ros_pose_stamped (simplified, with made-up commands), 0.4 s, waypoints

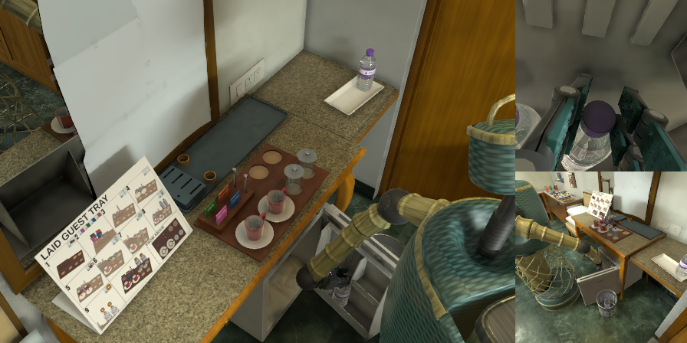R 586 -43 280, 15 -79 -59, -98 -19 1, 30. Base. Camera -419 646 2178, 64 -21 -74, -30 -95 0
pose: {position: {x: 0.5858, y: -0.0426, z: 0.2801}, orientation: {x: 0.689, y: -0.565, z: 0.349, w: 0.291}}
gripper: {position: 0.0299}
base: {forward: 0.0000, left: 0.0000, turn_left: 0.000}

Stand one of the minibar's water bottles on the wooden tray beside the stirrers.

pose: {position: {x: 0.5782, y: -0.0291, z: 0.3366}, orientation: {x: 0.695, y: -0.558, z: 0.352, w: 0.288}}
gripper: {position: 0.0014}
